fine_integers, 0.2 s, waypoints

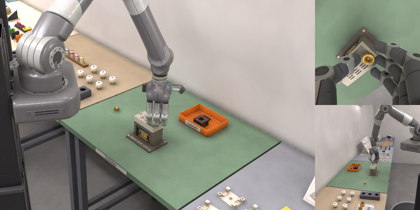R 488 166 133, 0 0 -100, -33 -94 0, 27, tips 0 -25 176, 30 19 176, 0 25 179, -30 18 177. Base. Camera 63 -1297 1123, 24 82 -52, 97 -25 4
48825,16647,13266,-30935,5320,26,2739,0,-2529,17628,3034,1927,17648,0,2540,17905,-3034,1786,17673,0,0,0

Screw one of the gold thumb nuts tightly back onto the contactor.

48688,16672,13367,-31287,-2678,44,3528,0,-2996,17625,3034,2588,17754,0,2890,17853,-3034,2612,17781,-5,1,1
